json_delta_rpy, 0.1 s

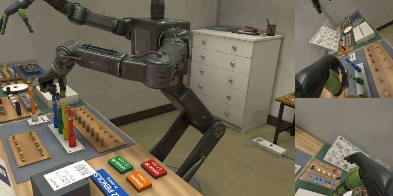R 606 -232 356, 0 0 -100, 100 0 0, 96, tips 15 -12 123, 21 106 124, 4 106 125, -13 107 122, -28 104 102. L 517 138 148, 3 -7 -100, -47 88 -7, 2, tips 18 -34 106, 18 -57 108, 6 -44 69, -10 -41 61, -21 -41 55. Base. Camera 629 1128 505, -41 -84 -36, -90 44 0

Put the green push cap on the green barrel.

{"left": {"position": {"x": 0.5, "y": -1.0, "z": -1.5}, "grip": 0.00}}
